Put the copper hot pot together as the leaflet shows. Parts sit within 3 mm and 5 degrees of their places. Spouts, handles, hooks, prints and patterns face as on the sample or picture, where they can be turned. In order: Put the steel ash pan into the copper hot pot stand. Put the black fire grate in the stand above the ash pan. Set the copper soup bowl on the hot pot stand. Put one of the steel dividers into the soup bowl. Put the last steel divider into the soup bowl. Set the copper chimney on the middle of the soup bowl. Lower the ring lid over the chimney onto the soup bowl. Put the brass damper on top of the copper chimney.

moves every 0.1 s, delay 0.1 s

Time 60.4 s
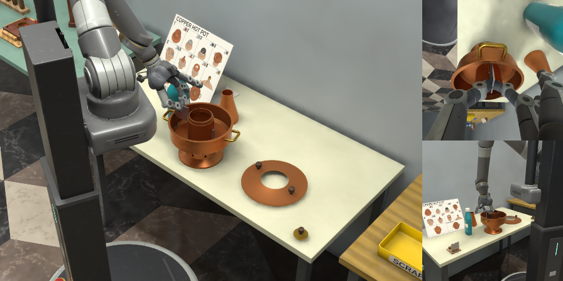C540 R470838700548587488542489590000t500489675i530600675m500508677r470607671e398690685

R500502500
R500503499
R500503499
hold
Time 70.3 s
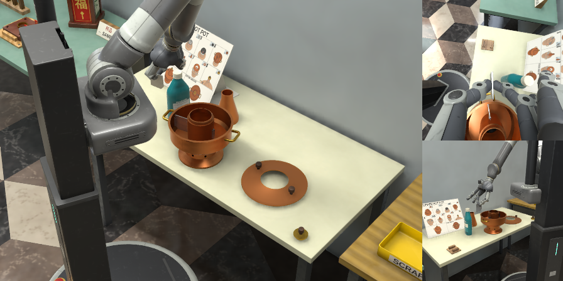C540 R453815713468588536564491577000t500488675i530604673m500508677r470596676e489675634

R544498473500497500500e514506460
R545499473500497500500e510506463
R544499474499497500500
R543500474499497501500
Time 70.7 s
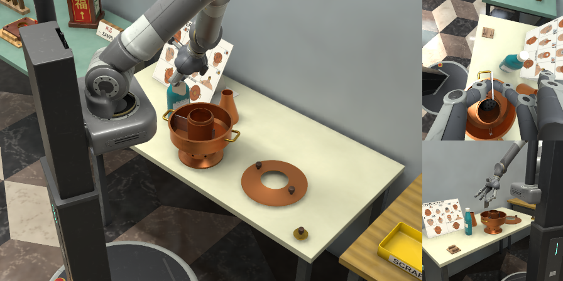C540 R472814701467587536560491579000t500488675i530604673m500508677r470596676e496677615

R544502473500497500500
R545504473500498500500
R544507474499498500500
R542512475499498500500
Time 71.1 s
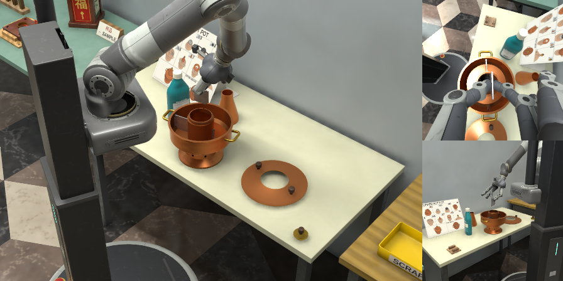C540 R492815689465587534557491582000t500488675i530604673m500508677r470596676e500682601

R537516478
R530520482
R520523488
R510523494500499499500
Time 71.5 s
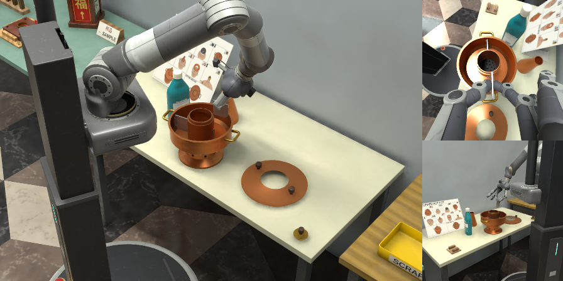C540 R507823680464587533556492582000t500488675i530604673m500508677r470596676e505690595

R503519498
R499513501
R498508501
hold
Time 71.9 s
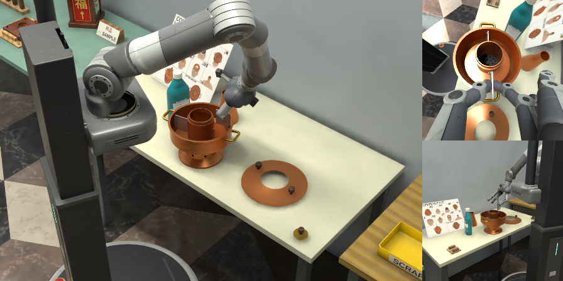C540 R508831679464587533555491583000t500488675i530604673m500508677r470596676e509696595

hold
hold
R497502502
R495505503499500500500
R494509503499499500500
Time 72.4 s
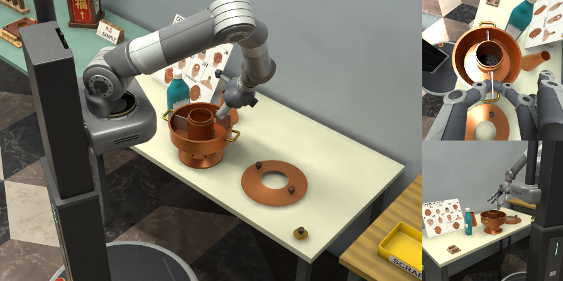C540 R508831679464587533555491583000t500488675i530604673m500508677r470596676e510696596

R495511503
R498511502
R500509500
R500506500500500500500
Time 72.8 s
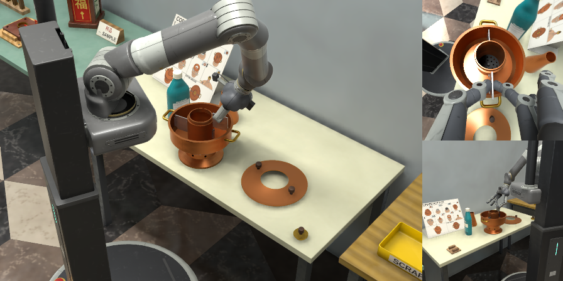C540 R506836681464588532554492584000t500488675i530604673m500508677r470596676e512699599

R500504500
hold
hold
hold
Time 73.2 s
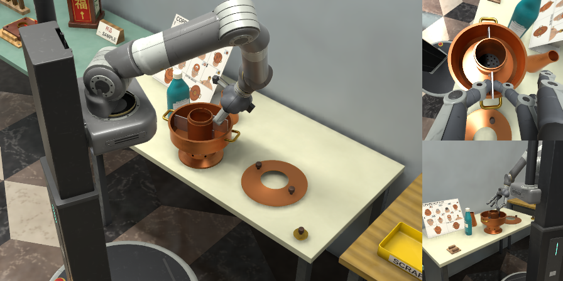C540 R506838681464588532554492584000t500488675i530604673m500508677r470596676e512700599

R499500500
R499502500
R500503500
R500504500
hold
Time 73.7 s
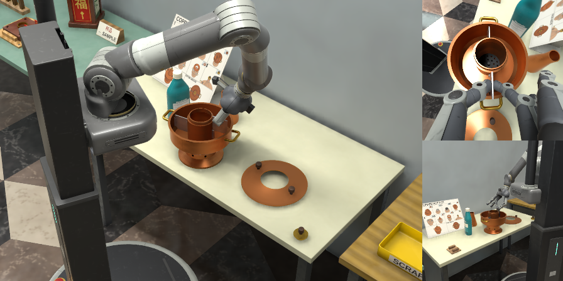C540 R506839681464588532554492584000t500488675i530604673m500508677r470596676e513701600

hold
hold
R500503500
R500506500
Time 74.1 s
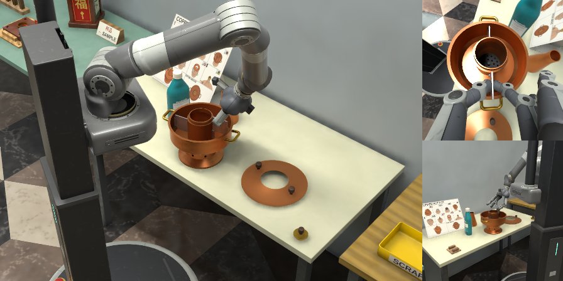C540 R506840681464588532554492584000t500488675i530604673m500508677r470596676e513701600

hold
R501502499
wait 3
R500500500
R500499500500499500500
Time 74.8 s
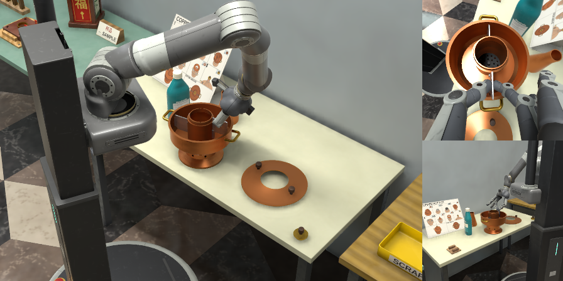C540 R506841681464588532554492584000t500488675i530604673m500508677r470596676e514702600

R501499500
hold
R500501500
R499503500
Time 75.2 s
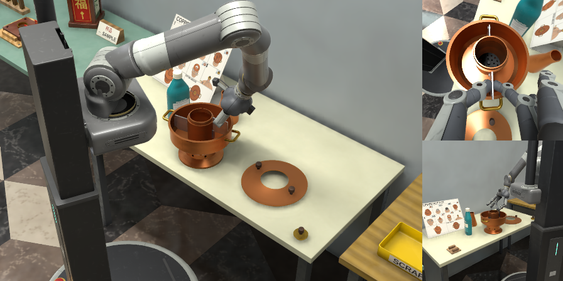C540 R506840681463588532554492584000t500488675i530604673m500508677r470596676e513702600

hold
R500501500
hold
hold
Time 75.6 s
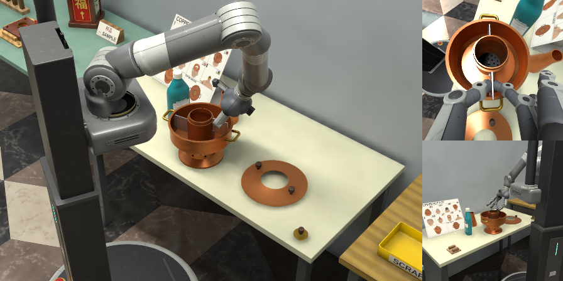C540 R506841681463588532554492584000t500488675i530604673m500508677r470596676e514703600

R500504500
R500509500
R500512500
R500514500
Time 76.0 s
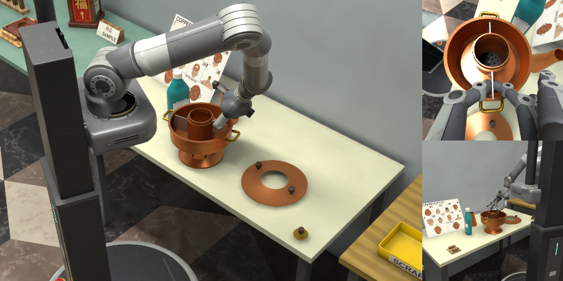C540 R506844681463587532554492584000t500488675i530605673m500508677r470596676e515704601

R500514500
R500513500
R500509500
R500506500
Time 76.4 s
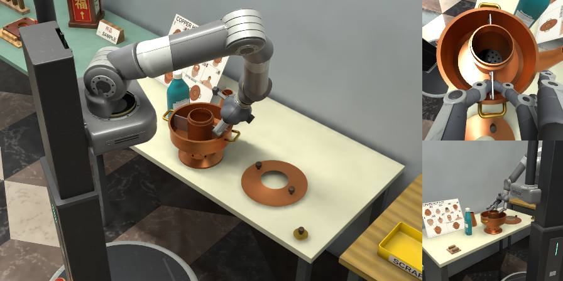C540 R506850681463587532554492584000t500488675i530605673m500508677r470596676e517709602

hold
hold
hold
Rt500512494i500502498m500480490
R500499500t500504498i500501499m500493497
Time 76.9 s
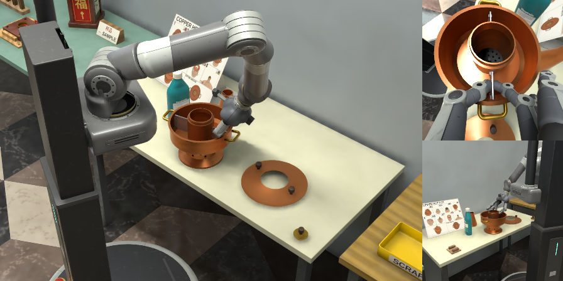C540 R506851681463588532554492584000t500488675i530605672m500508677r470596676e518710603

Rt500499500i500501500m500501500
Rt500498500m500502500
Rt500497500i500503498m500503500
R500499500t500496500m500503500
